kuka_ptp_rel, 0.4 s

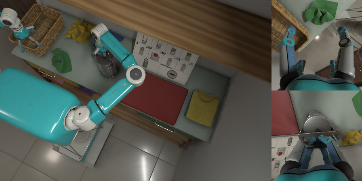R joints 87 49 -63 99 99 -96 28, 456 -147 259, 0 6 -100, 76 65 4, 0, tips 0 -5 123, 5 0 122, 0 6 122, -6 0 123. L joints 65 77 -36 128 -74 106 -22, 339 298 275, -1 0 -100, 0 -100 0, 126, tips 0 73 123, 73 0 123, 0 -73 123, -73 0 123. Torso joints 451. Base. Camera -44 -583 1330, 31 14 -94, 40 -92 0

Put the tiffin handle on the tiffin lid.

R: PTP_REL {A1 0.14, A2 -0.26, A3 -0.35, A4 -0.33, A5 0.10, A6 -0.74, A7 -0.33}
R: SET_ring({ring_x 0.0, ring_y -1.0, ring_z 0.0})
